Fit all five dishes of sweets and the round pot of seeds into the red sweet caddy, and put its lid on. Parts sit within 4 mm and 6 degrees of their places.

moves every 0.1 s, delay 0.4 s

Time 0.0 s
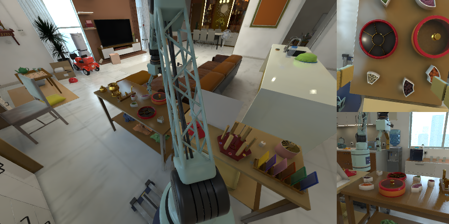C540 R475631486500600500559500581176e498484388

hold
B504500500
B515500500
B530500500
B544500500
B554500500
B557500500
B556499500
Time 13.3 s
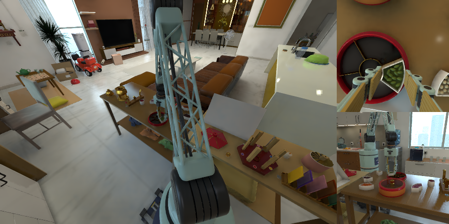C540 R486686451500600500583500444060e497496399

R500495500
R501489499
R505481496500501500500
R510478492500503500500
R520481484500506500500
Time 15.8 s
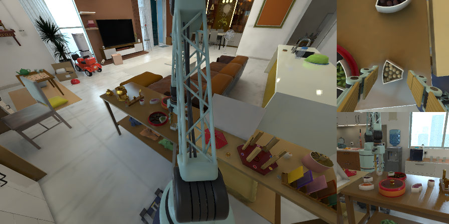C540 R514683427500600500563500423074e516485391

hold
hold
hold
hold
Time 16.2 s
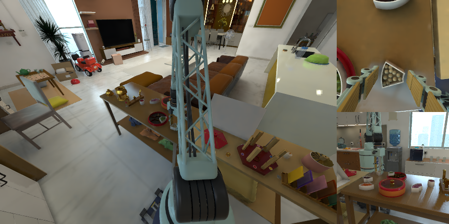C540 R514688428500600500563500423066e516490396

hold
R499496501500499500490
R496490502500498500500
R489480506500494500500
R480472511500490500500
R470469516500484500500
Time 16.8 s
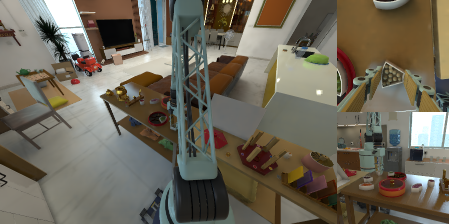C540 R514688428500600500564500423054e516490396

R461471521500479500500
R455479524500476500500
R452487526500475501500
R451496527500474501500
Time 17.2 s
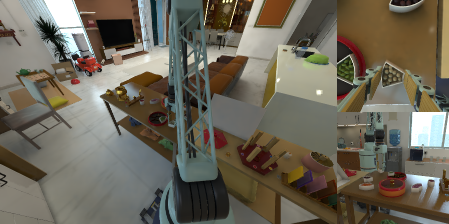C540 R508679431500600501571500430054e513485391

R450501527500474502500
R450506527501474502500
R452508526501474502500
R456508524501477502500
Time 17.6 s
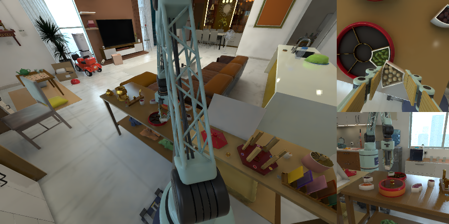C540 R490671441501600500591499459054e502482386

R462508520501480502500
R474506514501486502500
R484504509502492502500
R493502504501496502500
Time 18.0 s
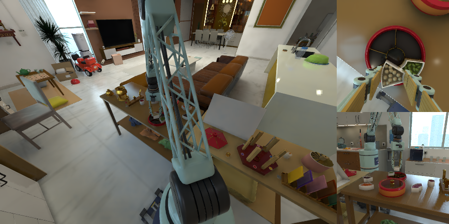C540 R470673451502600499600498495054e489488390

hold
hold
hold
R500503501
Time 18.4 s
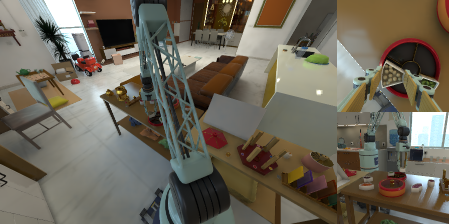C540 R459675457501600500599499513054e482494393

R500507501
R500514500
R500519500
R500520500501500500500
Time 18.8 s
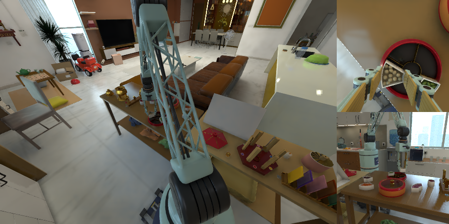C540 R459675457500600500599500514054e482494393

R500518500
R500513500
R500508500500500500519
R500503500
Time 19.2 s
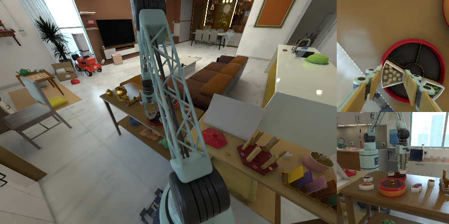C540 R459681457500600499599500514054e481497396

R500501500
hold
hold
hold
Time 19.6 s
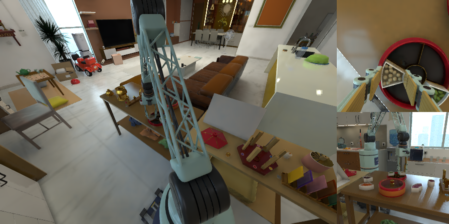C540 R459686457500600500599500514055e480501399

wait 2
R500496500
R501490500
R504482500500499500500
R510478501500497500500
R521481501500493500500
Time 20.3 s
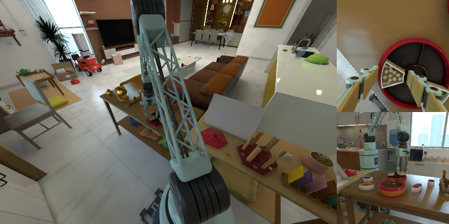C540 R460686457500600500599500514073e480501398

R532487502500490500500
R543494504500487500500
R550498504499485500500
R554501504499483500500
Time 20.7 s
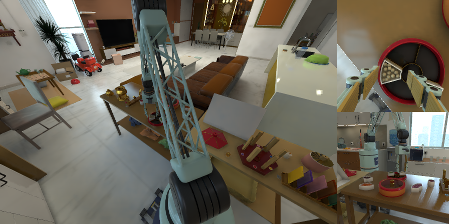C540 R461680457500600500599500516073e482497396

R555501504500483499500
R555501504500483499500
R554502503500483499500
R554502503500483499500
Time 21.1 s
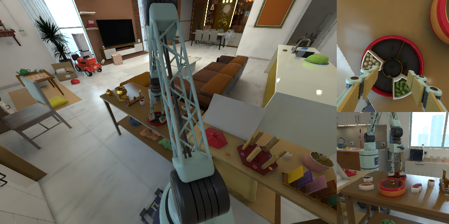C540 R478676458499600500594501533073e494493396

R554502503500483498500
R555501504500483498500
R554502504500483498500
R555502503501483498500
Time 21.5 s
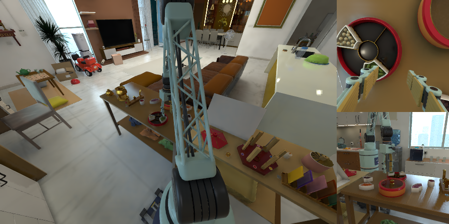C540 R500677460498600500583501556073e509492398

R553502503501484498500
R547501503500486499500
R539501503500488499500
R528502502500491498500
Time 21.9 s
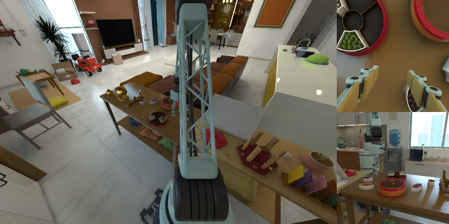C540 R523678462498600500566501575073e524493399

R517501501500495498500
R507501501500498498500
hold
hold
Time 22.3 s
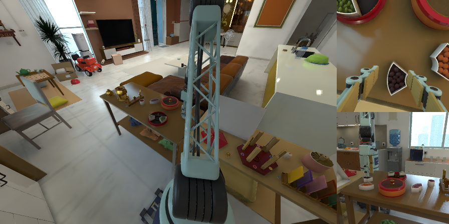C540 R543678463498600500549501587073e537494399

hold
hold
R500505500
R500511500
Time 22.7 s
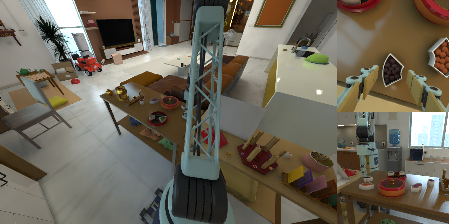C540 R548678463499600500545501589073e539495400

R500516500
R500517500
R500515500
R500513500500500500477
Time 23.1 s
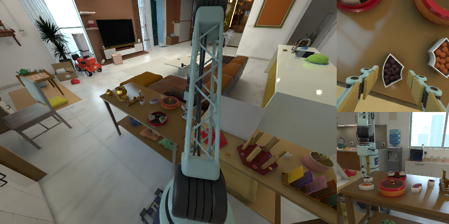C540 R548679463500600500545500589073e539495400

R500507500
R500503500
R500501500
hold
